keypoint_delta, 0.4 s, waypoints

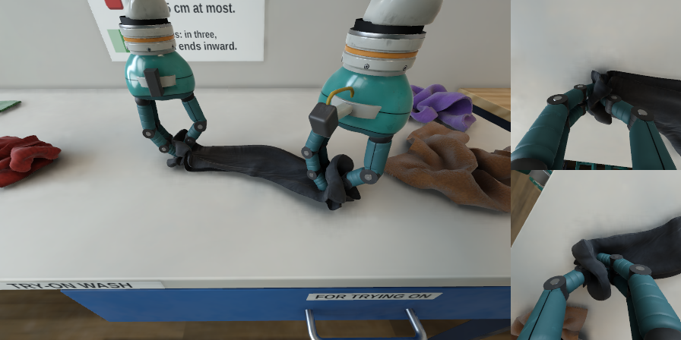R 111 197 210, 0 100 0, -71 0 70, 0, tips 0 -6 146, 12 9 146, -12 10 147. L -134 199 304, -1 100 0, 99 1 14, 0, tips 0 11 145, 12 -3 147, -12 -4 147. Base. Head 0 40. Camera 1047, 0 64 77, 100 0 0

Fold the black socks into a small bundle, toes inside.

R510496498502499499500500497t500524486i500482492m500481491 L496498501t500476487i500518490m500518490 B500500500
